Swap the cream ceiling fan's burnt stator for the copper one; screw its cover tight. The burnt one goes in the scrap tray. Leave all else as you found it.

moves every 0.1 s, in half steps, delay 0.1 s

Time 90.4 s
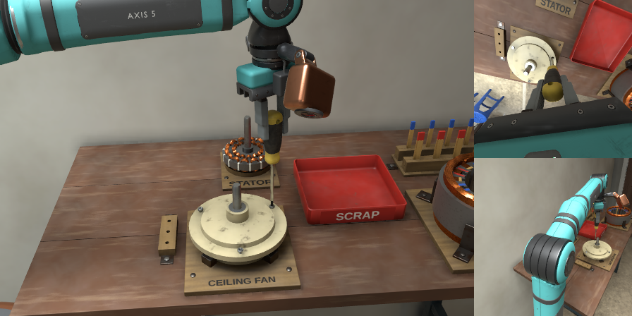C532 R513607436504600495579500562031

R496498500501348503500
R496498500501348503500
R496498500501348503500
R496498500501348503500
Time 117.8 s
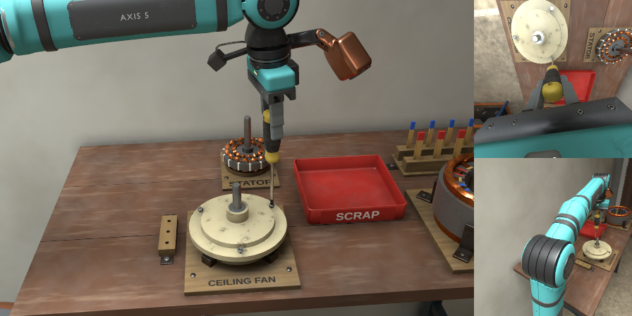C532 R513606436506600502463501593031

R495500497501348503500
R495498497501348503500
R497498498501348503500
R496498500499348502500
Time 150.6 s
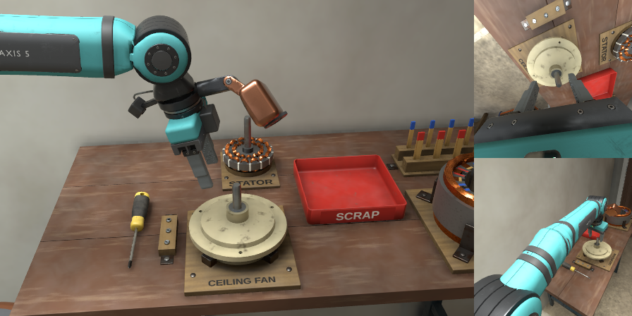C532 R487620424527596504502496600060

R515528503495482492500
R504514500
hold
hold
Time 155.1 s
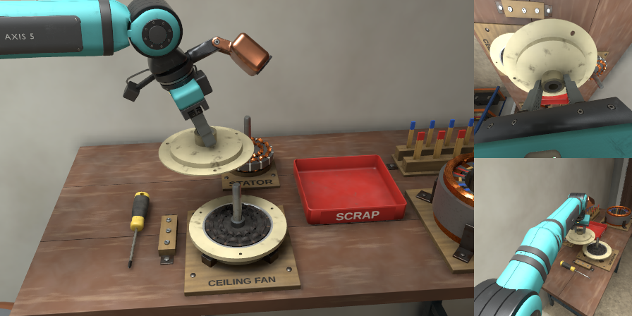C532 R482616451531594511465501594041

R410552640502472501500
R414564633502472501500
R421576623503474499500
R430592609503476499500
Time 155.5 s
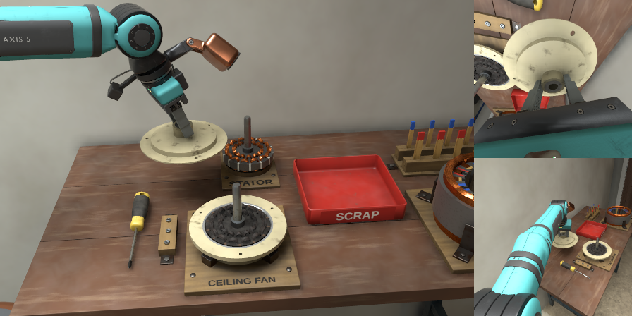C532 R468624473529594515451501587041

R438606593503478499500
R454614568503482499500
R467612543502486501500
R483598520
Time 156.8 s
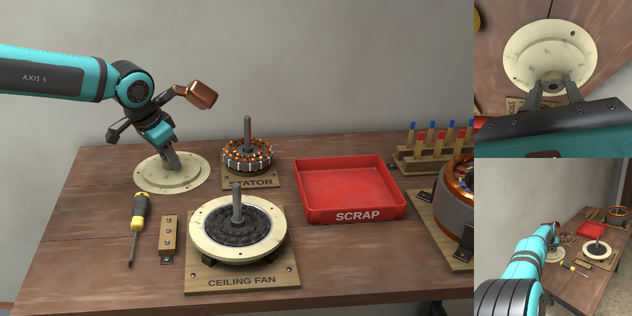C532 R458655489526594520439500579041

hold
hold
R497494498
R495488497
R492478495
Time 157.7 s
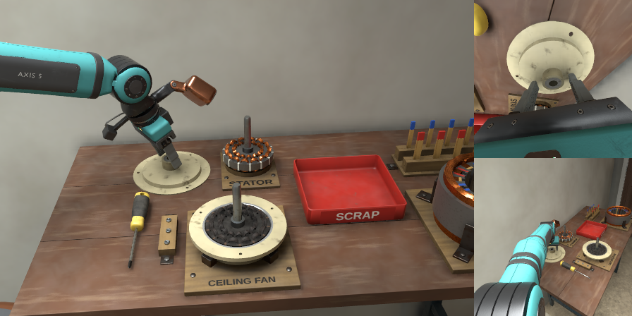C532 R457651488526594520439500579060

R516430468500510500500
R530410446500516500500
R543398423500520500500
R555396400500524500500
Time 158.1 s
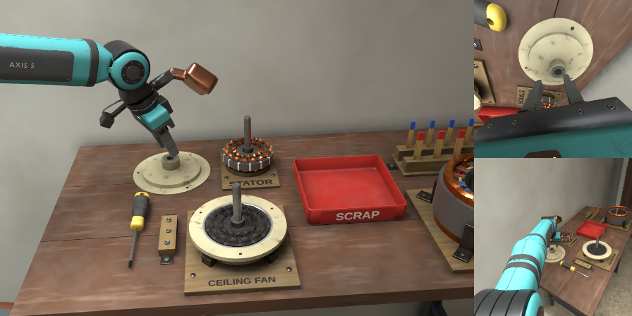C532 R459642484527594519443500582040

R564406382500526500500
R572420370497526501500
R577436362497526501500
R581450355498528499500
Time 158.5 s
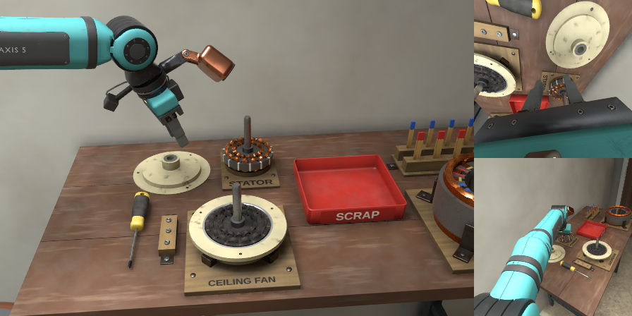C532 R468627468529594516454499589040

R584464352498528499500
R584480352498530499500
R581494355498530499500
R573508368499530497500
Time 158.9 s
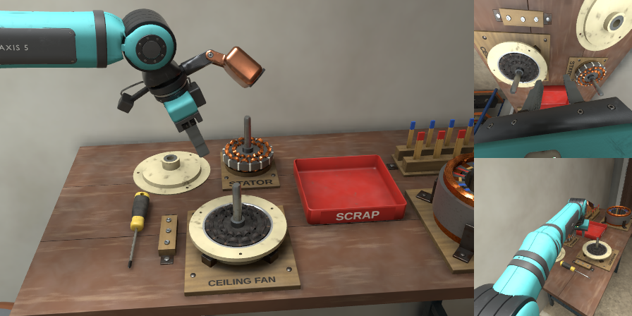C532 R482620446530595512468499595040

R560516391498526496500
R543518423498520496500
R525514454497514498500
hold
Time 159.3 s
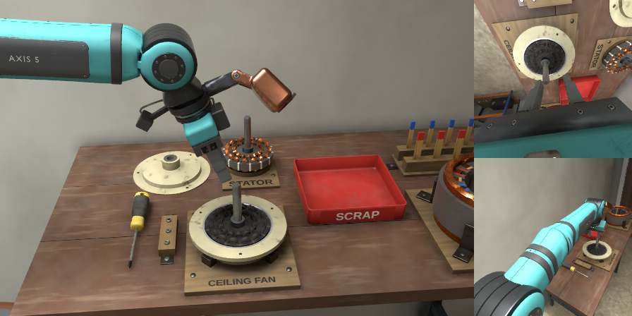C532 R492622428533594507482499598040

R504504491
hold
R498500499500500500500
hold
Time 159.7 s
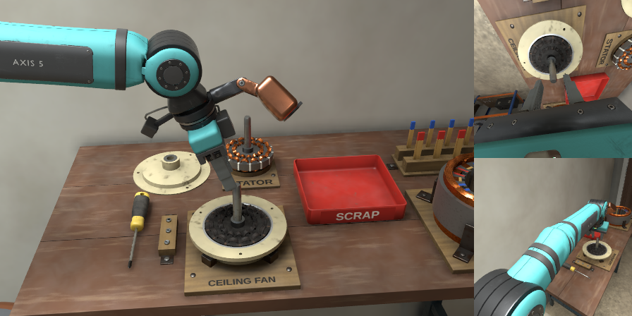C532 R494623425533594505485500599040

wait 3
R500504500
R503514499
R509530501
R515546503
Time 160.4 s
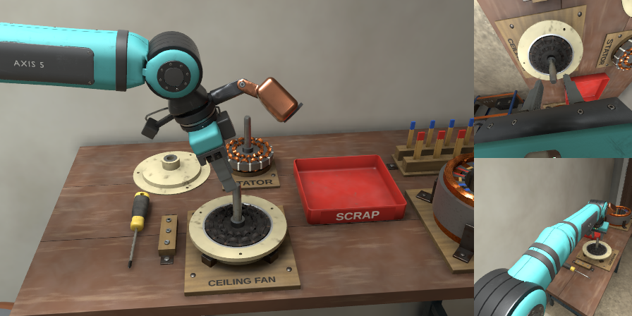C532 R494624425533594505485500599040

R519556503
R519558503
R516550501
R512536500
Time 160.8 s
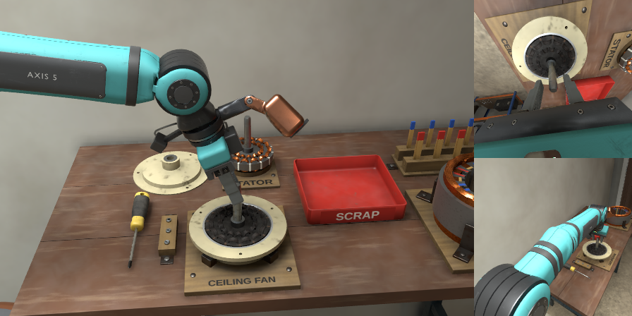C532 R497632425533594505485500599040

R507524500
hold
R500506500
hold
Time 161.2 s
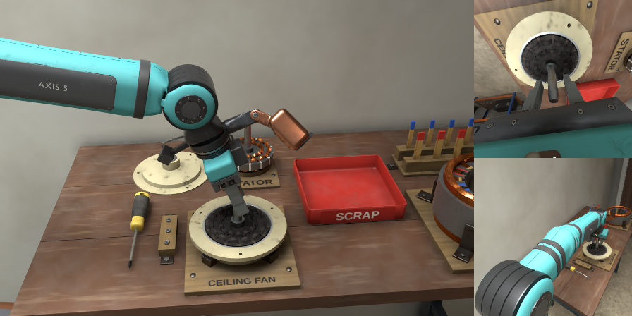C532 R499638426533594505485500599040

R498498499500500500460
hold
hold
hold
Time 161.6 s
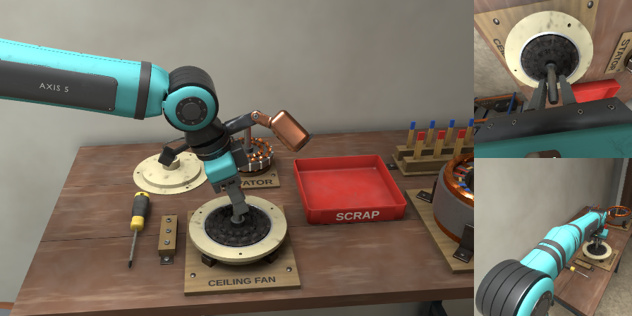C532 R499638426533594505485500599015

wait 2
R497494501
R497488501
R497476501
R497460501
R497438498
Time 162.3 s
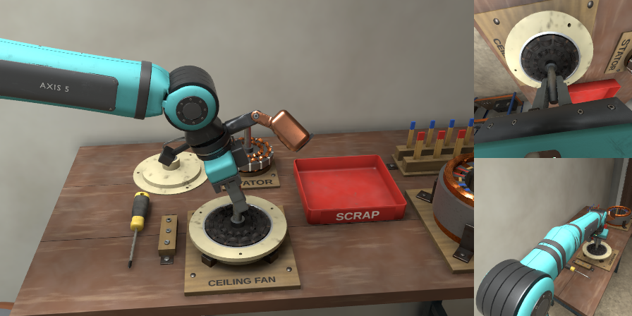C532 R499638426533594505485500599016

R497422498
R497412498
R498404499
R504420505
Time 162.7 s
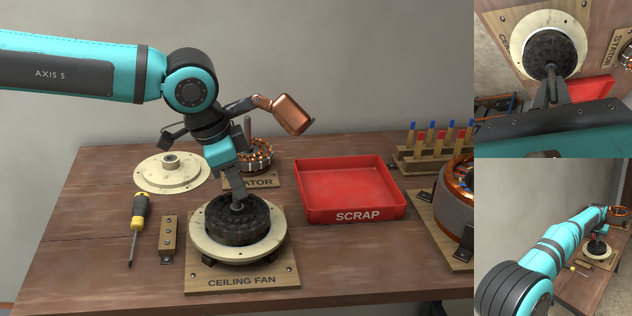C532 R499629426532594505485500599016

R514440511501498498500
R539462525501496498500
R563468538
R592470557500494500500
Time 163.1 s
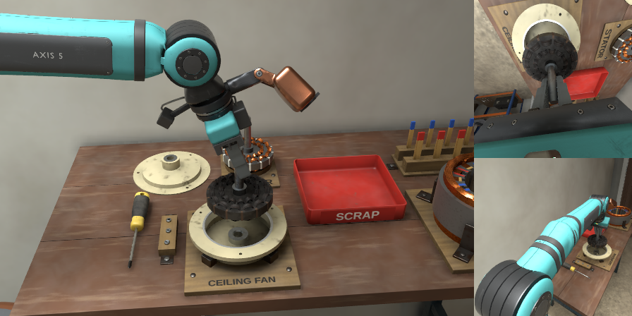C532 R501620427533594505484500599016

R611474571500494500500
R624482580501492498500
R629490583501492498500
R629496583501492498500
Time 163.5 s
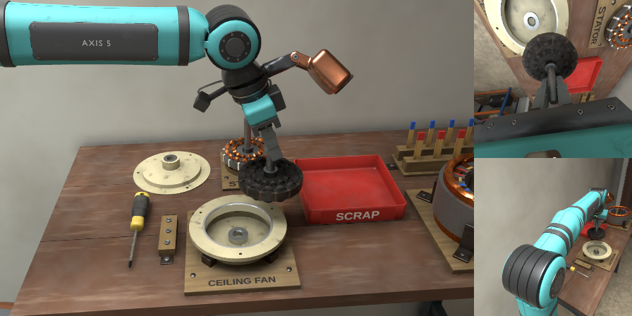C532 R517617437532595506481500598016

R628502582500492500500
R627514580500492500500
R623524579499492497500
R611532571499494497500
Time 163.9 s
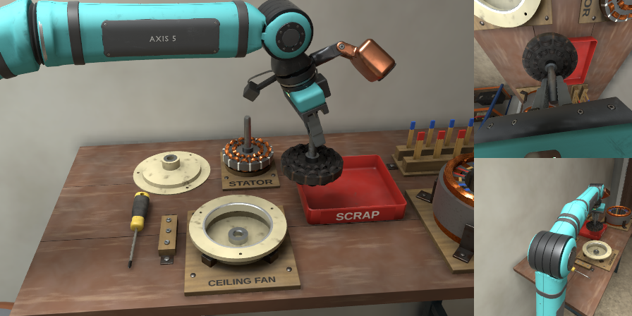C532 R538619451532595508477500597016

R592536560501494498500
R566530542
R540522526500496500500
R520508513
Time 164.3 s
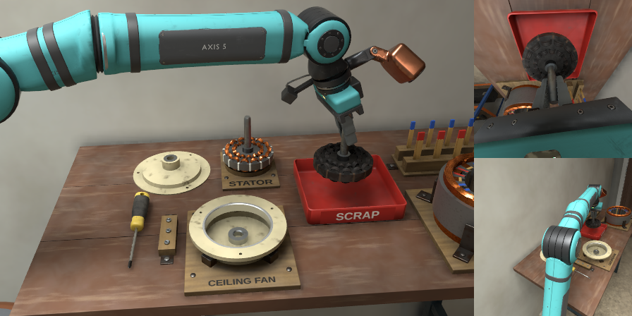C532 R555626461532594509474500596016

hold
hold
hold
hold
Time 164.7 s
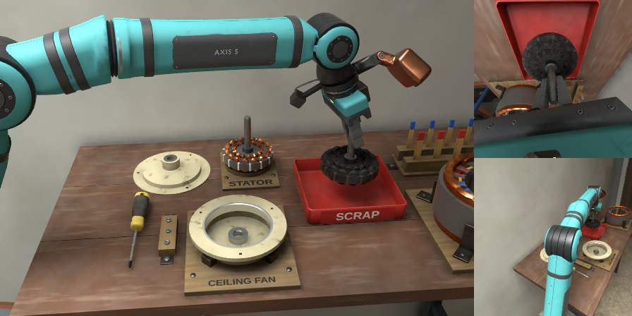C532 R558628463532594509473500596016

hold
hold
R495486497
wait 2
R497494498
R497504498
R497520498
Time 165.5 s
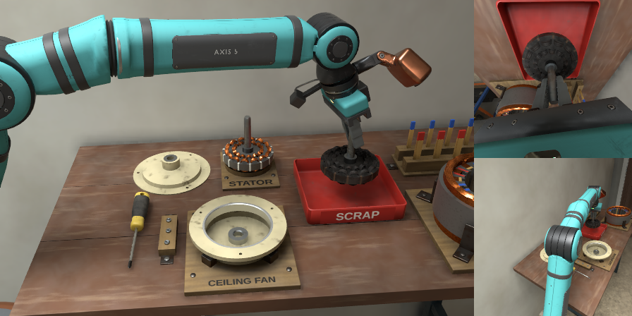C532 R558628463532594509473500596016

R496534500
R496544500
R496546500
R497538498
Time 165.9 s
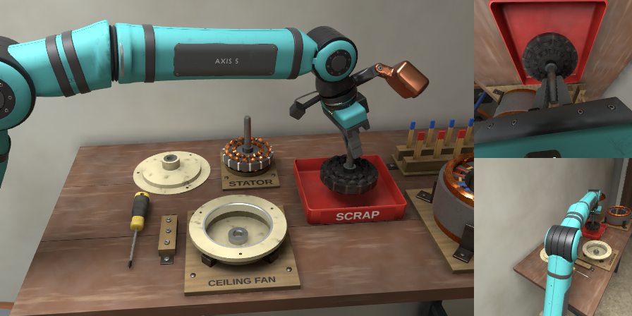C532 R558635463532594509473500596016

R495526497
R495514497
R494506498
R496500500
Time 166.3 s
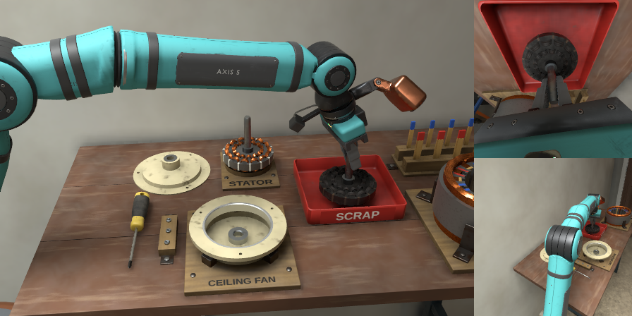C532 R558642463532594509473500596016

hold
hold
R497490498500500500500
hold
hold
hold
R497488498
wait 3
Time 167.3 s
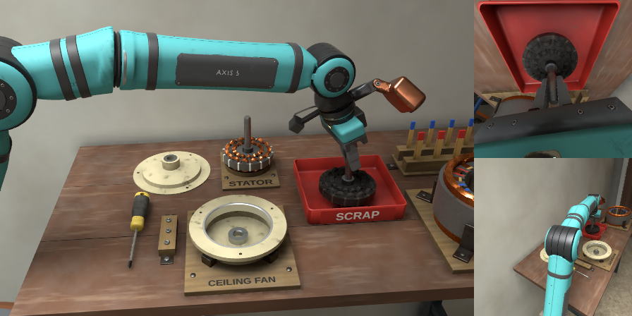C532 R558642463532594509473500596016

R496488500500500500524
R498496499
hold
hold
R498504499
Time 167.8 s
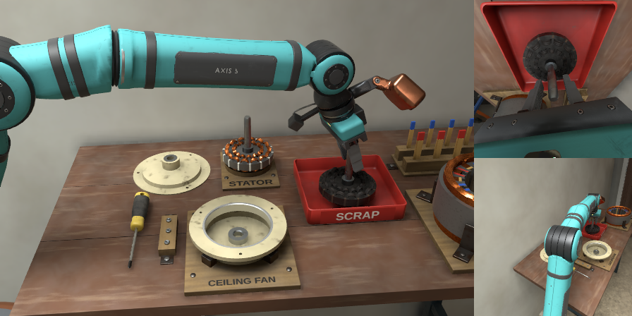C532 R557641463532594509473500596040

hold
R494494498
R489482498
R486466496
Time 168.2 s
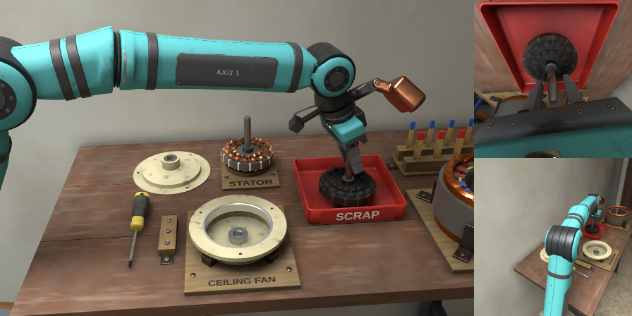C532 R557642463532594509473500596040

R478444493
R474428493
R473428494
R474440500500498500500
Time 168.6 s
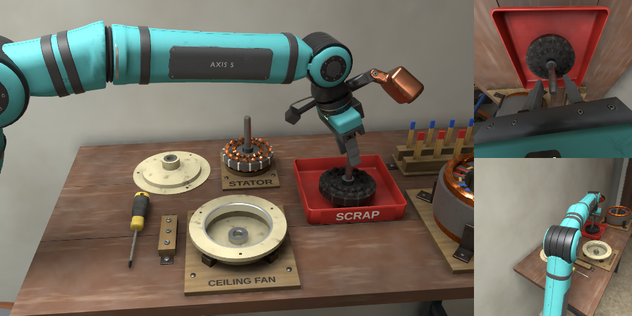C532 R555635462532594509473500596040

R466446512500496500500
R452442524501492498500
R426436541501490498500
R400432555501486498500
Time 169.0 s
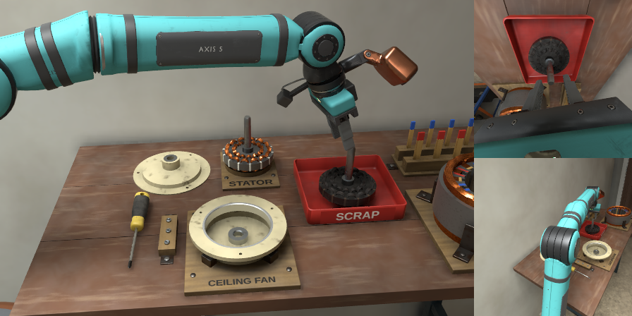C532 R550626463532594509471500596040

R377440569501484498500
R364456574501484498500
R358474577503484499500
R358492577503484499500
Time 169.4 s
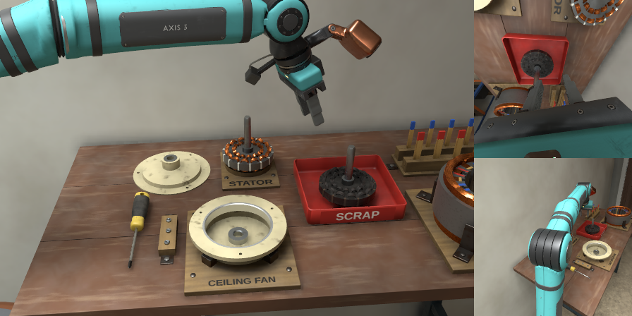C532 R534617473532594512464500593040

R361512575503484499500
R369530570501484498500
R388540559501486498500
R413544546500488500500
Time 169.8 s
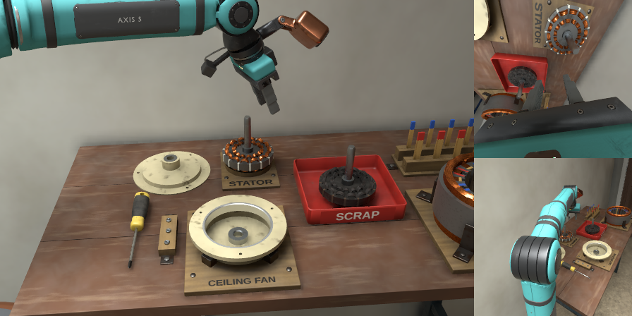C532 R512618485532593516456500590040

R443536530500492500500
R468524517
hold
R494502501502498501500
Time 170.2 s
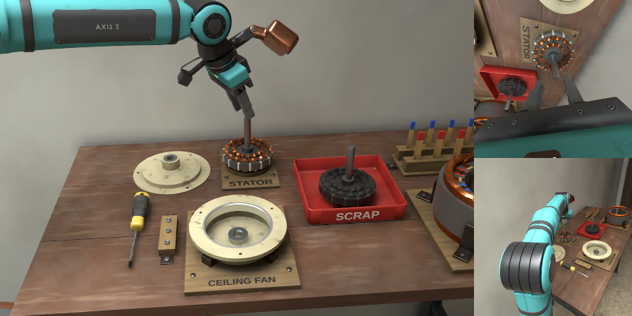C532 R501624491532593517451501587040

hold
hold
hold
hold
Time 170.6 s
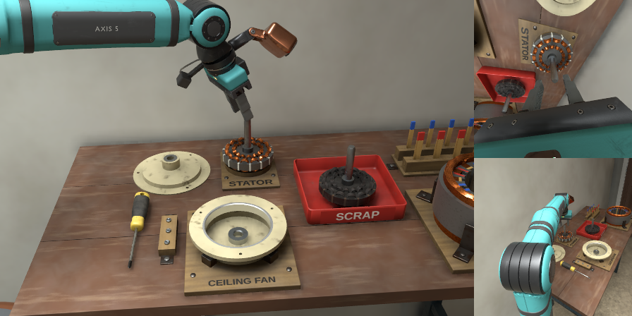C532 R500625491531593518450500587040

hold
R499504502
R501512503
R505530508
R511544509
R514556511
